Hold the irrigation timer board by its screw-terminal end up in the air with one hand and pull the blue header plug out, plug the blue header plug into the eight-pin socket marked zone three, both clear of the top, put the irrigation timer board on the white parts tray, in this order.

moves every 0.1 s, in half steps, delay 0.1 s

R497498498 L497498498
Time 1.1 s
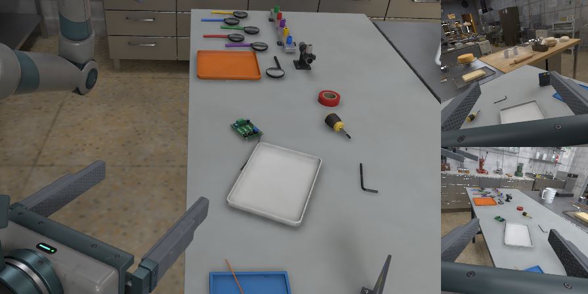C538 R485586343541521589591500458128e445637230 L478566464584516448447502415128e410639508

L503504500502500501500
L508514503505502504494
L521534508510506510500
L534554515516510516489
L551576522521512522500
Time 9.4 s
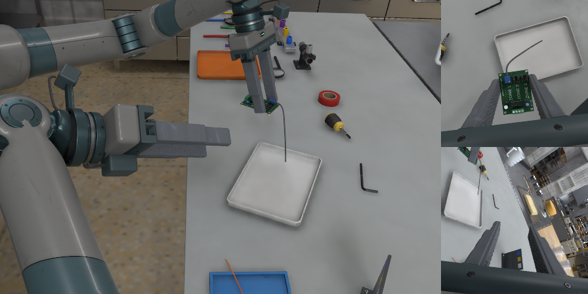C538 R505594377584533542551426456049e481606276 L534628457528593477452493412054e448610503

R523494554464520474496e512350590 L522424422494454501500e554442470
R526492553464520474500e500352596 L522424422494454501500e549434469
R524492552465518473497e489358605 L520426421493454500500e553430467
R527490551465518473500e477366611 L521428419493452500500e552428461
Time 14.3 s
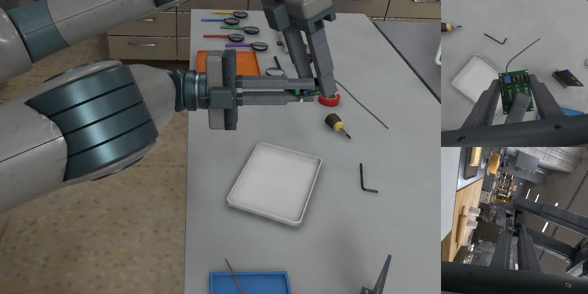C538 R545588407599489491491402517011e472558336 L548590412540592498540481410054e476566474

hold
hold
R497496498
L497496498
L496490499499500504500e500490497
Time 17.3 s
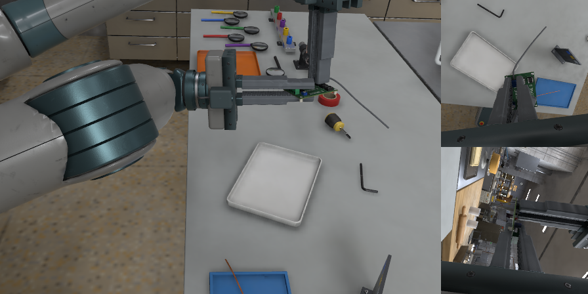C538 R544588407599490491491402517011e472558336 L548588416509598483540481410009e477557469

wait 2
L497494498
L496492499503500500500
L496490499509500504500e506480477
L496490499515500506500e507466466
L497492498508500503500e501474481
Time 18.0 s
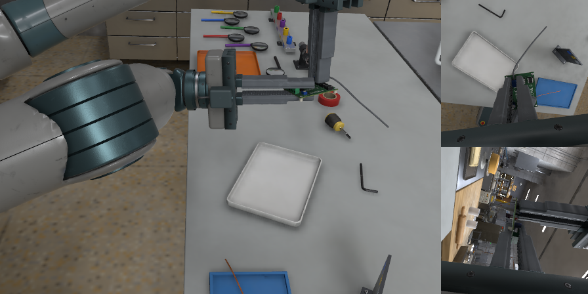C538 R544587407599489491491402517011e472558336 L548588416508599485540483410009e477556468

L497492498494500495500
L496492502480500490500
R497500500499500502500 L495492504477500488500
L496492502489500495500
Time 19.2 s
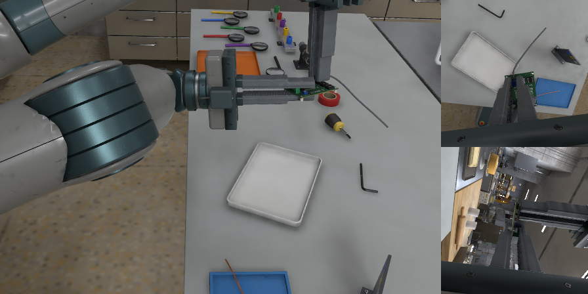C538 R544587407599489491490402516011e472558336 L548587416510598482540479411009e476554469

L497492498506500502500
L497492493511500505500
L498492496
hold
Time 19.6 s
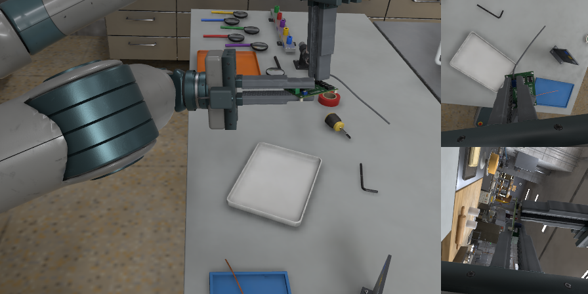C538 R545588407599489491491402517011e472558336 L548586416509598482540480411009e475554470

hold
hold
hold
hold
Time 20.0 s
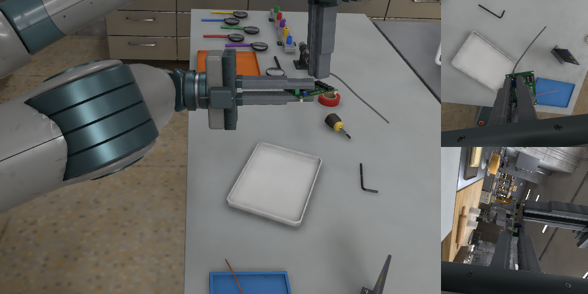C538 R544588407599490491491402517011e472558336 L548586416509598483540480411009e475553469

L496498495
L497500493
hold
hold
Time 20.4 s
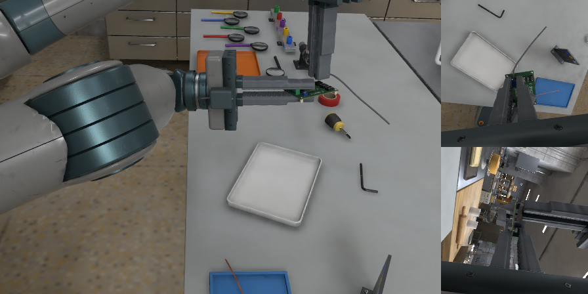C538 R545588407599490491491402517011e472558336 L548586416509598483540481411009e475553469

hold
L497494493
L500490490
L502486484
L506484477
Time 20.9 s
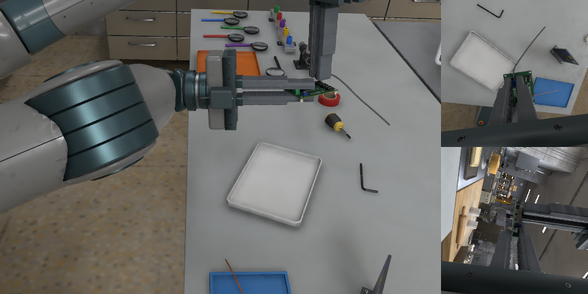C538 R545588407599490491491402517011e472558336 L548586415509598483540481411009e476553468

L508486471501502498500
L509490470
L509496474
L506498482500500500500
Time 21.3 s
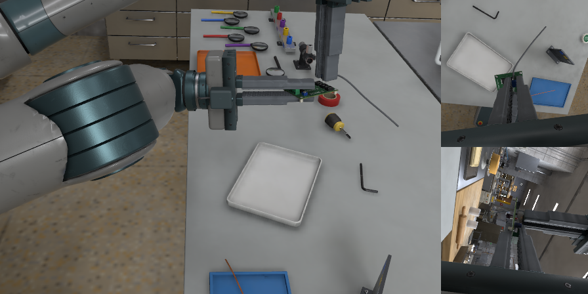C538 R545588407599490491491402517011e472558336 L550584411509598483540481410009e478552464

hold
L500498493
L498498496
hold
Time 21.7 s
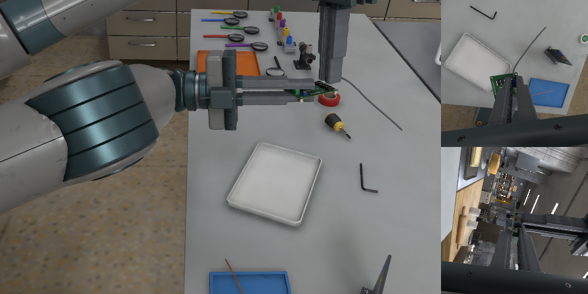C538 R545588407599490491491402517011e472558336 L551584409509598483540481410009e479552462

hold
hold
hold
L496498499
L496496502
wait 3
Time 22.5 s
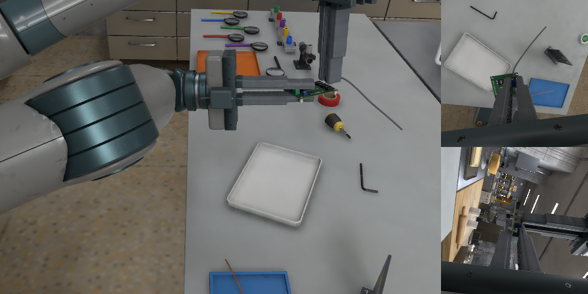C538 R545588407599490491491402517011e472558336 L551584409509598483540481410009e478552463

hold
L498500496
hold
L497504493
L497508493
L497514493500500503500
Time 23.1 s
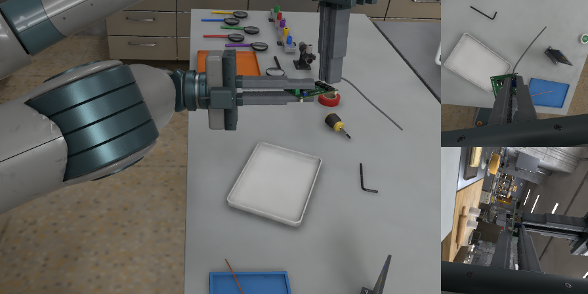C538 R545588407599490491491402517011e472558336 L551585409509598483540481410009e479552462

L499518494499500504500
L499522494498500506500
L500524493496500505500
L499528492496500505500
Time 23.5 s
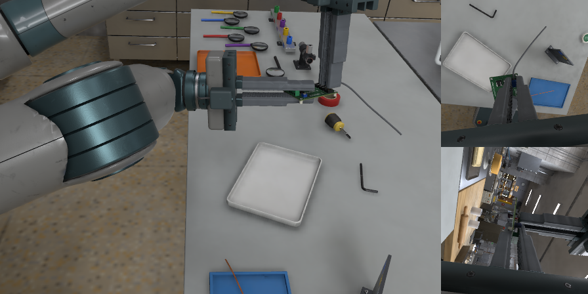C538 R545588407599491491493402517011e472558336 L551587409507598483540481410009e479553462

L499530492
L499530492499502504500
L500528493499502504500
hold
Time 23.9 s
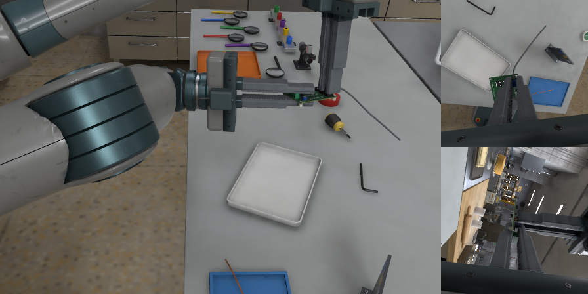C538 R545590406599494490496402517011e473559335 L551589408505598481540481411009e480554462

L499520494
hold
hold
L498512496501500498500
L498504496502500497500
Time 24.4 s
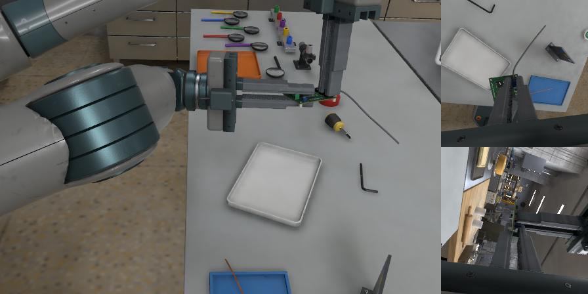C538 R545590406599494490496402518011e473559335 L551590408503598481540481410009e480555461

L497492498503498492500
L496484499504498491500
L494480501504498491500
L494480501
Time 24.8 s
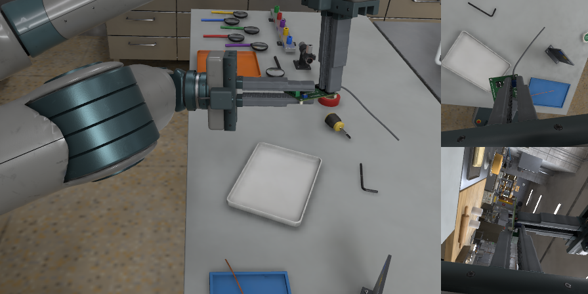C538 R545588407599491491493402517011e472558336 L551588409507598482540481410009e480554462

L494486501502500497500
L496490499501500498500
hold
hold
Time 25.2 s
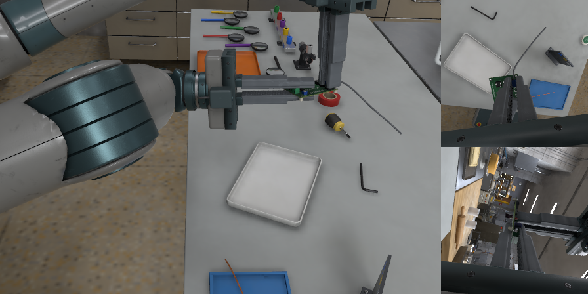C538 R544587407599489491490402517011e472558336 L551586409510598484540481410009e479553463

hold
hold
L497498498
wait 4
L497496498500500500521
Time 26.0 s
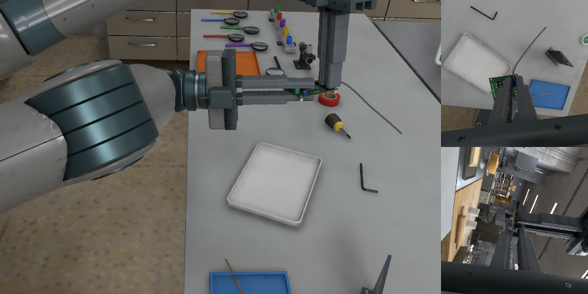C538 R544587407599489491490402517011e472558336 L551586409510598484540481410009e479553463

hold
hold
hold
L496496499501500498540
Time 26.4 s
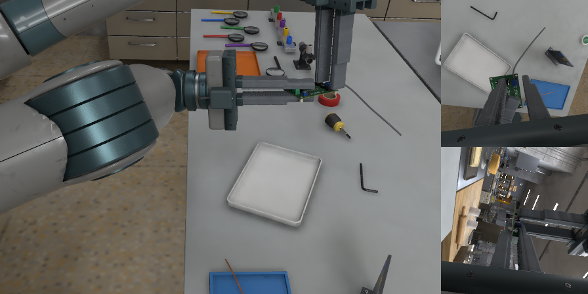C538 R545588407599490491491402517011e472558336 L551586409510598483540481410030e479553463

L494494501503498492540
L492490504505498486514
L489492509509496477500
L486494512513494472500
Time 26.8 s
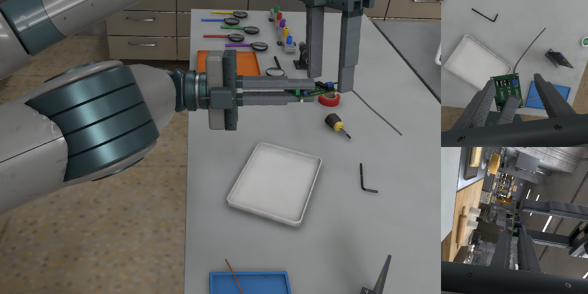C538 R545588407599490491491402517011e472558336 L551586409513598485540481410074e478552465

L487502515515492469500
L488508513516492467500
L491514509515494466500
L496516505512494469497
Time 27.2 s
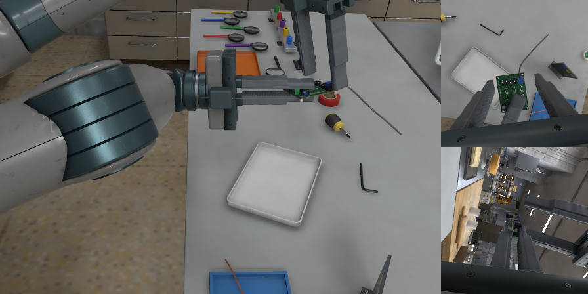C538 R544588407599490491491402517011e472558336 L549586412530595493541481411074e473552472

L499514502510494475500
L498512499506496485500
L498506499504498491500
L498502499
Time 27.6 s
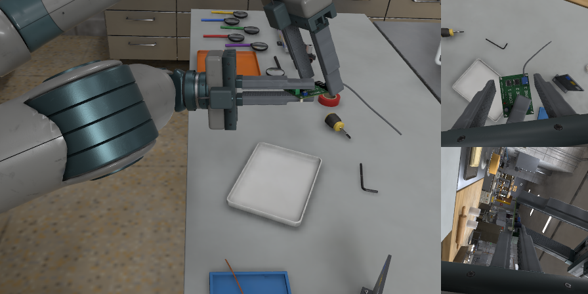C538 R545588407599490491491402517011e472558336 L549589413545590500540480411071e470554477

hold
hold
L497498498500500500460
L497498498500500500460
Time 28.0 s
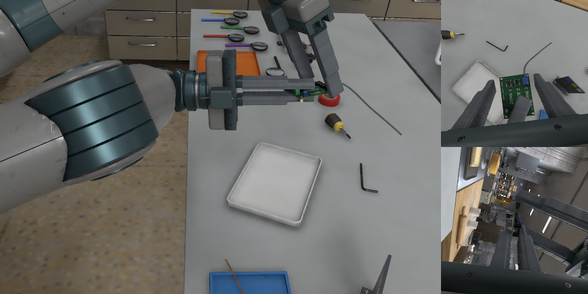C538 R545588407599490491491402517011e472558336 L549589413546589501540480411071e470554477

L497498498500500500460
L497498498500500500490
L497498498500500500490
L497498498500500500490
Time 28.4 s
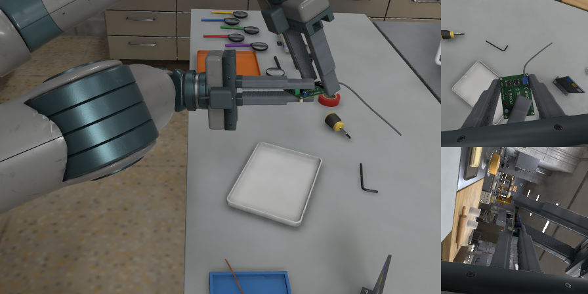C538 R545588407599490491491402517011e472558336 L549589413546589501540480411054e470554477

hold
hold
hold
hold
R497496498500500500525
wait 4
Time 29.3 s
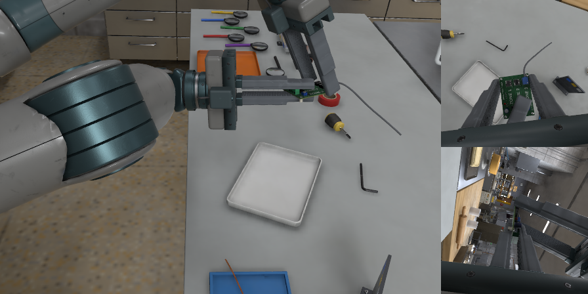C538 R544588407599490491492402517011e472558336 L549589413546589501540480411054e470554477

hold
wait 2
R495498496 L497496498
R485498497
R469500495500500500503
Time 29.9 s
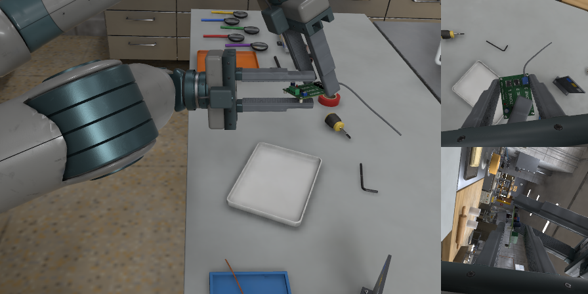C538 R544587407599490491491402517036e472558336 L549590413546589501540480411054e470554477

R447498491e494486505
R428498483501500498503e488472506 L497498498
R413494470e480450503 L497502500502500501500
R407490455e477440498 L495512504502502501500
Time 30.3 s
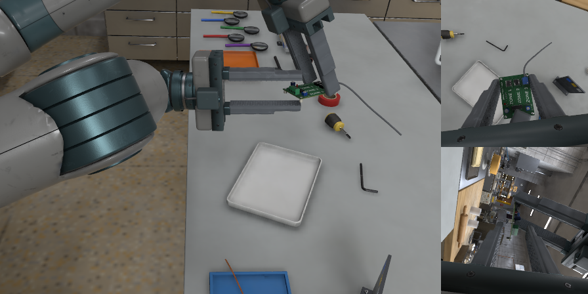C538 R538588406599490491491402517042e472555336 L549589413546589501540480411054e470554477

R412482437e473426490 L493528510504504501500
R424478424500502500503e474424479 L490550517504508501500
R441476421e470420476 L487572525508510503500
R458478428e476436475 L485590531508512503500
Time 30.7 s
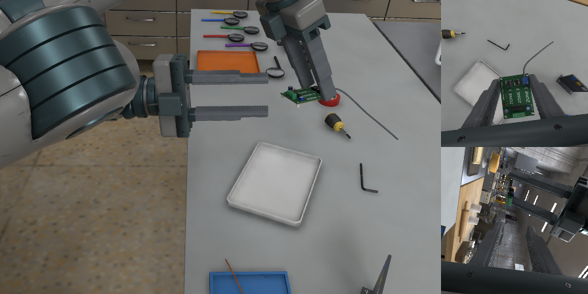C538 R523586397599489492491402517045e467544334 L549594415545589502539482410054e470556479

R474482444e480450480 L483604534509514504500
R486486461e487468488 L482610536509514504500
R492492477e491482496 L482612536509516504500
L482612536510516503500
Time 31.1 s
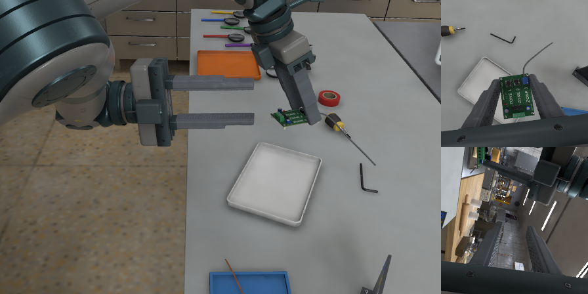C538 R518583388599489492491402517045e463534331 L546610420544590503532488406054e467564485

L483612534512516504500
R497496498 L483612530512514504500e488550523
L485614528509514504500e489546519
L485612524509514504500e491544516
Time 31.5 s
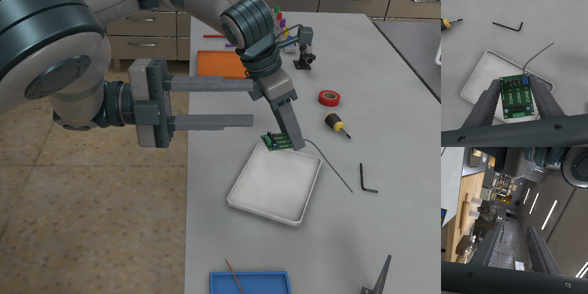C538 R518583387599489491491402517045e463533330 L544630426542590505524494403054e464573490

L486604522508512503500e489542515
L490592517506508502500
L492576511
L493558507502502501500
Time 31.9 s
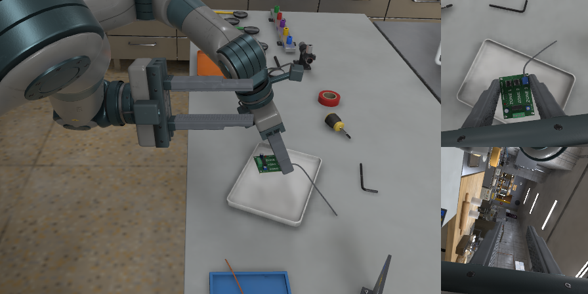C538 R518583387599489491491402517045e462533330 L542648431541591506517499401054e463580493

L495542504
L496528502
L497518500
L498512499
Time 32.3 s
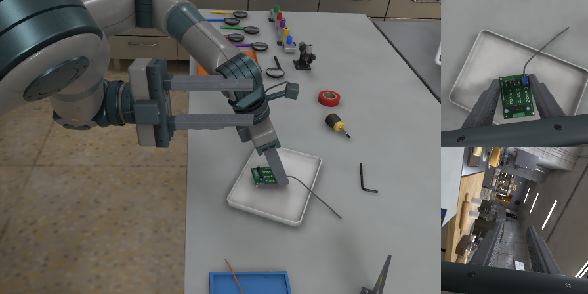C538 R518582387599489491491402517045e462533330 L542657432540591507516500401054e463584494

hold
L497504498
L497500498
hold
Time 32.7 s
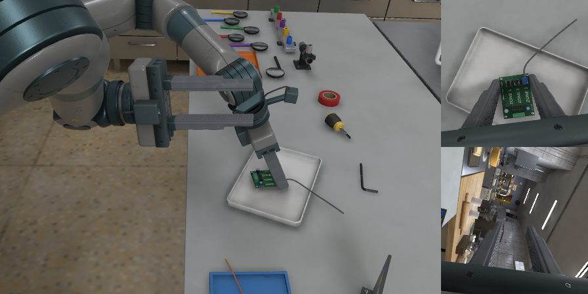C538 R518583387599489491491402517045e462533330 L542659432540591506516500401054e463585494

hold
L498498499500500500518
hold
hold
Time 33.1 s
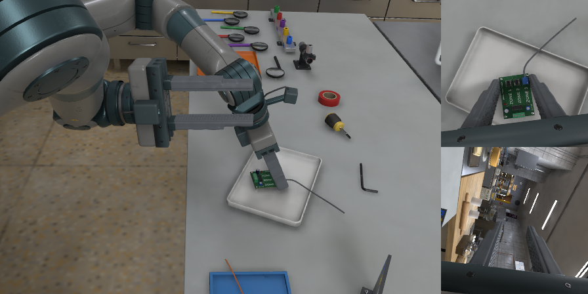C538 R518583387599489491491402517045e462533330 L542659432540591506516500401069e463585494

hold
L497494498
L496486499
L492470497501500498504
L488450496
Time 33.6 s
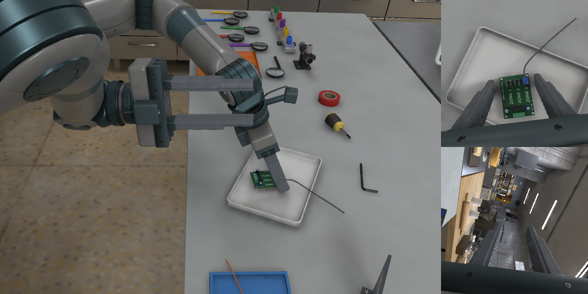C538 R518583387599489491491402517045e462533330 L542658432540591506516500401072e462585494

L482430494500502500503
L473412493
L467406494
L466410493e489462505
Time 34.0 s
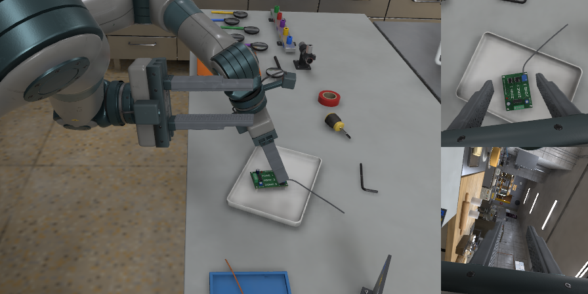C538 R518583387599489491491402517045e462533330 L539649431541591506515500401079e461581495

L470422493e490464503
L476442495
L484462496
hold
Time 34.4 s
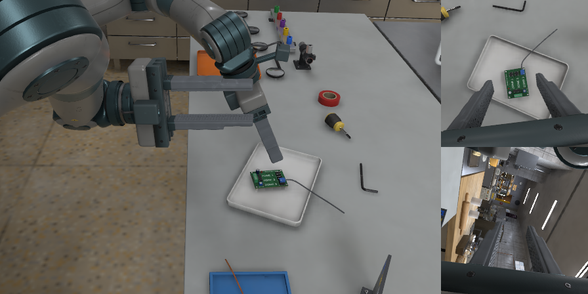C538 R517583387599489491491402517045e462533330 L535635431541591506515500401079e459575496

hold
L497494498
hold
hold
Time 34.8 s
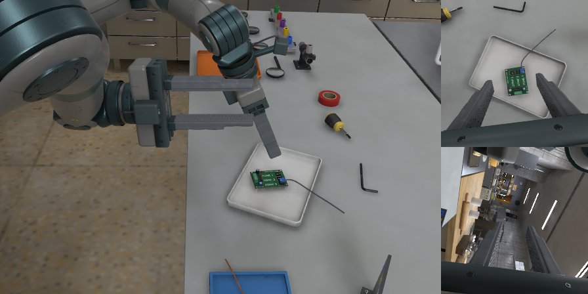C538 R518583387599489491491402517045e462533330 L534633431541591506515500401079e458574496

hold
hold
L498498499
hold
